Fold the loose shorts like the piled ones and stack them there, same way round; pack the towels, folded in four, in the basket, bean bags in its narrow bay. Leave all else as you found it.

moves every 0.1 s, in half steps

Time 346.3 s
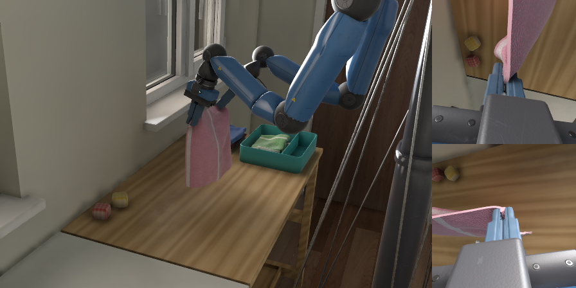C523 R513643679439579502528520594004e622621656 L491643631472596502584525451007e562615580

hold
hold
hold
hold
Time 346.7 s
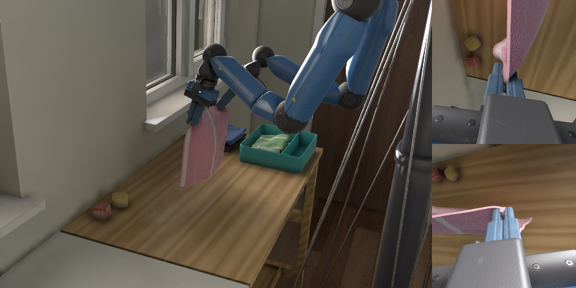C523 R513643679439579502528520594004e622621656 L491643631472596502584525451007e562615580

hold
hold
hold
hold
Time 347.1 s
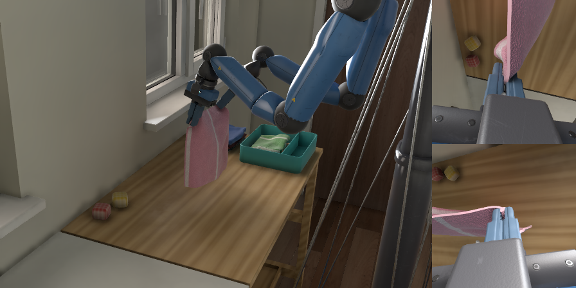C523 R513643679439579502528520594004e622621656 L491643631472596502584525451007e562615580

hold
hold
hold
hold
